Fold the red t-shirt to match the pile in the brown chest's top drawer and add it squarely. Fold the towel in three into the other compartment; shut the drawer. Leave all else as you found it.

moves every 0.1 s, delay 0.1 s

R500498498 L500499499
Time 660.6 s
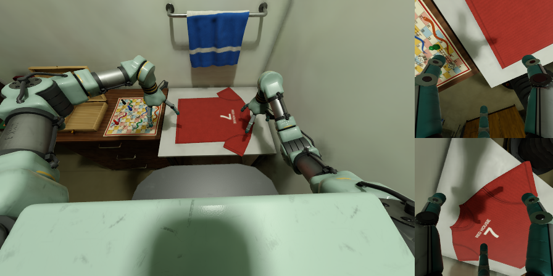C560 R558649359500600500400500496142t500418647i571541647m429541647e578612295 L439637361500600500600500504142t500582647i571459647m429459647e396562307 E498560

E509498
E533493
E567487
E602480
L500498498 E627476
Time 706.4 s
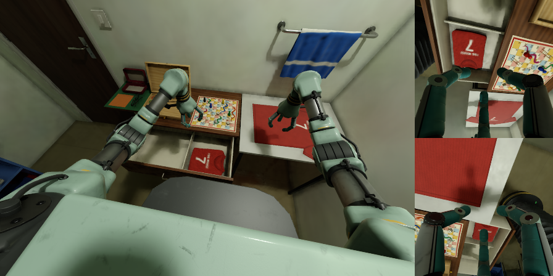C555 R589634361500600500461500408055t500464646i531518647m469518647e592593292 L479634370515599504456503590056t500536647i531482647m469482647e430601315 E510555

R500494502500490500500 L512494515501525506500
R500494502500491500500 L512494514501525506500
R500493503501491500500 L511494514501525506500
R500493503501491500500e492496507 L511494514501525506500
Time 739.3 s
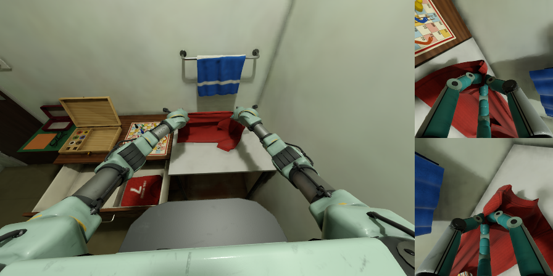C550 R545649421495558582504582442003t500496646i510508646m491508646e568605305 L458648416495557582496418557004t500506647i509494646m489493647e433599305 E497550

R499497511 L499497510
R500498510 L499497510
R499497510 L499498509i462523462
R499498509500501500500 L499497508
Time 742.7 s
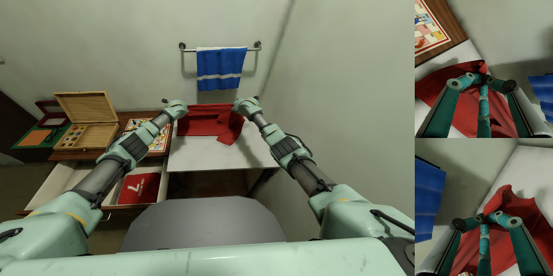C550 R545636427496558582503582442003t500496646i510508646m491508646e567598310 L458636422495557582496418557004t500506647i509494646m489493647e434591309 E497550

Re504521505 Le494519504
Re503520505 Le494519505
Re502520506 Le495519505
Re502520506 Le496519505
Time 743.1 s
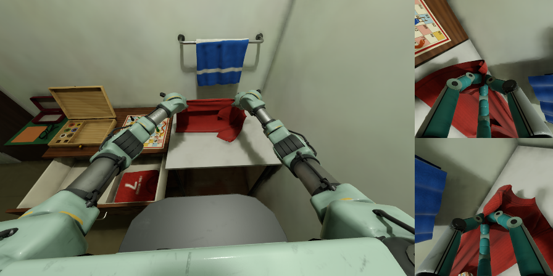C550 R545626427496558582503582442003t500496646i510508646m491508646e569596311 L458626422495557582497418557004t500506647i509494646m490493647e431589310 E497550

Re501519506 Le497518505
Re501517506 L499498498e498516505
R500498498e500515506 Le500514505
Re499513505 Le501513504
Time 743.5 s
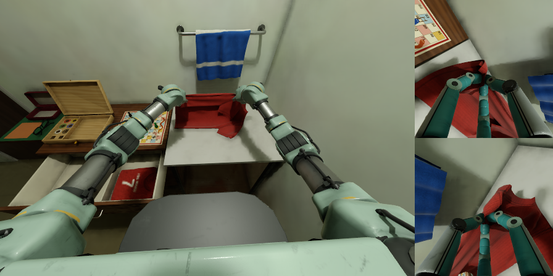C550 R545617427496558582503582443003t500496646i510508646m491508646e571593312 L458617422495557582497418557004t500506647i509494646m490493647e428585311 E497550

Re499511505 Le502511504
hold
Re498506504 L500499498e503506503
hold
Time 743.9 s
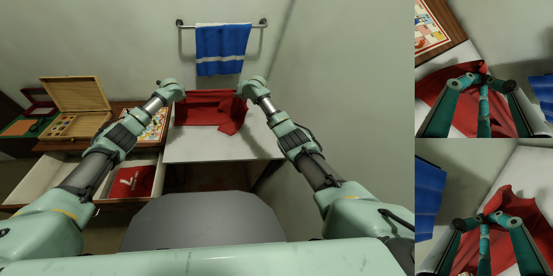C550 R545612427496558582503582442003t500496646i510508646m491508646e571591313 L458612422495557582497418557004t500506647i509494646m490493647e428583311 E497550

hold
hold
hold
hold
hold
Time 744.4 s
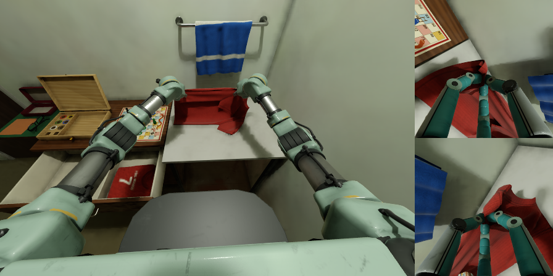C550 R545610427496558582503582442003t500496646i510508646m491508646e571591313 L458610422495557582497418557004t500506647i509494646m490493647e428583311 E497550

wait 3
R500501495502500500500 L500501494502500501500
R500504491503500500500 L500503491503500501500
R501506488504500500500 L500505488504500501500
R501506487505500500500 L500506487505500500500
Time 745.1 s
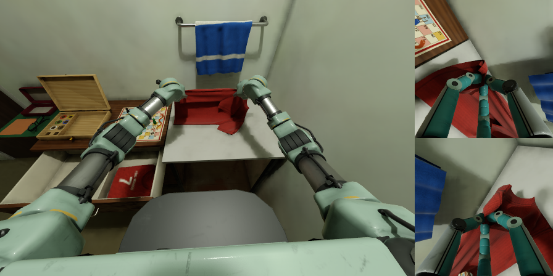C550 R545612425495556583503583444003t500496646i510508646m491508646e573593312 L458612421495556583497417556004t500506647i509494646m490493647e426585310 E497550

R501506487505500500500 L501506486505500500500
R501506486505499500500 L501507486505500500500
R500506486505499500500 L501506486505500500500
R500506486505499501500 L500506486505500500500
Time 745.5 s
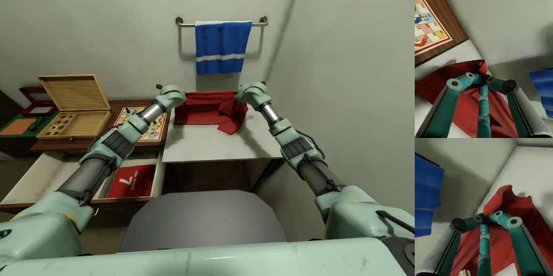C550 R545614422495552586503586449003t500496646i510508646m491508646e576599308 L458614417495551586497414551004t500506647i509494646m490493647e423590307 E497550

R501506486505500501500 L500506487505500500500
R501506486505500501500 L500506487504500500500
R501507487504500500500 L500507488504500500500
R500509487504500500500 L500508488
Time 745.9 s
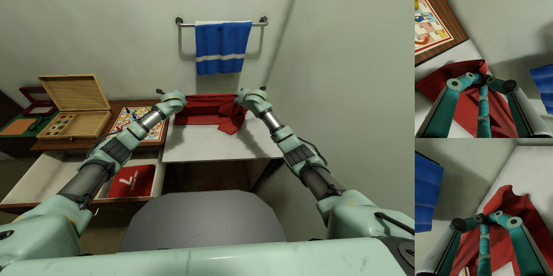C550 R545616418494547588503588453003t500496646i510508646m491508645e578603304 L459616414495547588497412547004t500506647i509494646m490493647e421595305 E497550

R500509488 L500510488503500500500
R501510488503500500500 L501510488503500501500
R501509488 L501511488
R501510488503500500500 L501509488503500500500
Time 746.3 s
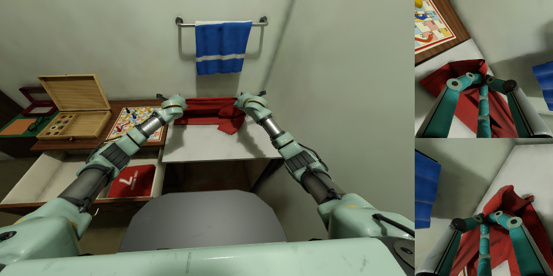C550 R546619415495545589503589455003t500496646i510508646m491508645e580607300 L459619411494545589498411545004t500506647i509494646m490493647e419598302 E497550

R500509488 L500510488503500500500
R500510488503500500500 L500510488
R500510488 L500510489503500500500
R500510488503500500500 L500510489
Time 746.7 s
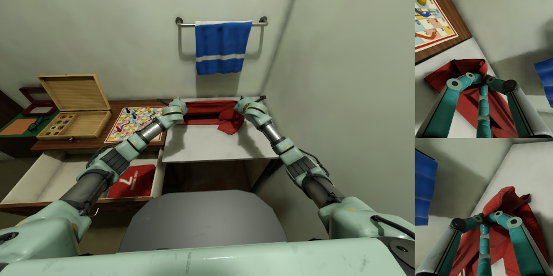C550 R546623412494542590503591458003t500496646i510508646m491508645e581611297 L459623408494542590498409542004t500506647i509494646m490493647e418602299 E497550

R500510488 L500509489503500500500
R501510488503500500500 L500510488
R501510488 L500510489503500500500
R501510488503500500500 L500510489
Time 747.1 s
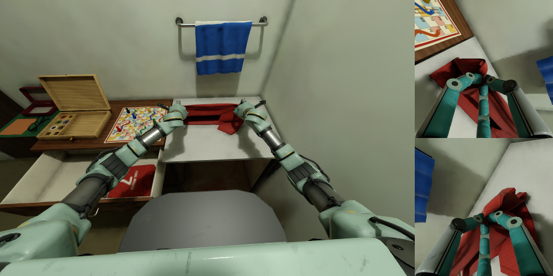C550 R546626408494540592503592460003t500496646i510508646m491508645e582614293 L459626405494540591498408540004t500506647i509494646m490493647e417605296 E497550

R501510488 L500510489503500500500
R500510487503500500500 L500510489
R500509488 L500510488503500500500
R500510488503500500500 L500510488
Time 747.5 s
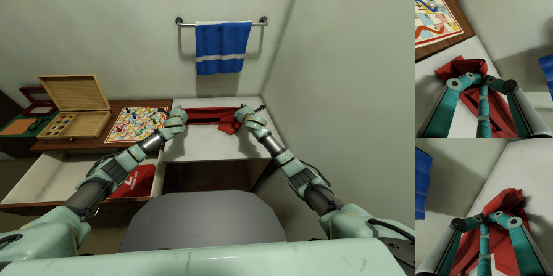C550 R546630405494538592502593463003t500496646i510508646m491508645e583617289 L459629402494538592498407538004t500506647i509494646m490493647e416609294 E497550

R501510488 L500510488503500500500
R500510488503500500500 L500510489
R500510488e497512488 L500510489503500500500
R500509488503500500500 L500509489
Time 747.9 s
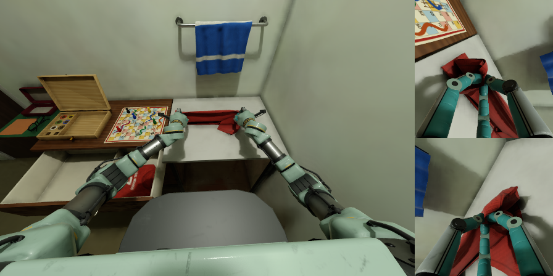C550 R547633402494535593503594465003t500496646i510508646m491508645e584620285 L459633399494535593498406535004t500506647i509494646m490493647e416612291 E497550

hold
L500502495
R500500497
L500500498
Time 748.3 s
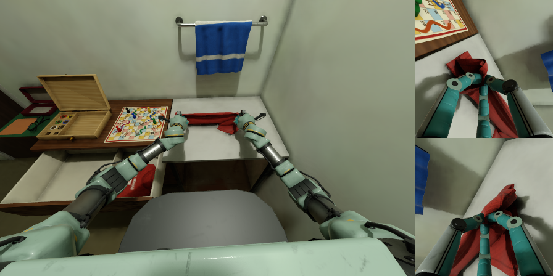C550 R547634400494534594502594466003t500496646i510508646m491508645e583622283 L459634397494534594498406534004t500506647i509494646m490493647e415613289 E497550

hold
hold
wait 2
R500499500
R500499501
